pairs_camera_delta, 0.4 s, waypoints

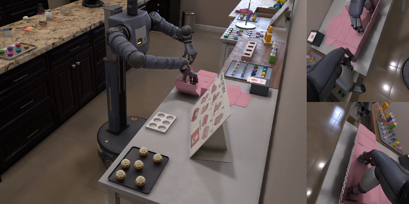R 226 -113 2033, -1 85 52, 63 -40 67, 84, tips 14 -3 124, 21 96 125, 4 95 125, -13 97 122, -28 97 106. L 241 -284 2199, -11 76 64, -44 -61 66, 30, tips 15 -16 107, 16 -78 108, 6 -43 75, -10 -40 66, -21 -39 60. Base. Camera 964, 3 -86 -52

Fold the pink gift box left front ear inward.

R: position x=-3 y=+13 z=+7 rotation rx=-0.1 ry=-0.7 rz=+0.9 grip=+1 thumb thumb_x=+2 thumb_y=+3 thumb_z=+1 index index_x=+0 index_y=+1 index_z=+0 middle middle_x=+0 middle_y=+6 middle_z=+1 ring ring_x=+0 ring_y=+0 ring_z=-1 little little_x=+0 little_y=+0 little_z=+0 | L: position x=+0 y=+30 z=+17 rotation rx=-2.9 ry=-1.0 rz=-2.8 grip=-1 thumb thumb_x=+0 thumb_y=+0 thumb_z=+0 index index_x=+0 index_y=+0 index_z=+0 middle middle_x=+0 middle_y=+0 middle_z=+0 ring ring_x=+0 ring_y=+0 ring_z=+1 little little_x=+0 little_y=+0 little_z=+1 | base forward=+0 left=+0 turn_left=+0.0
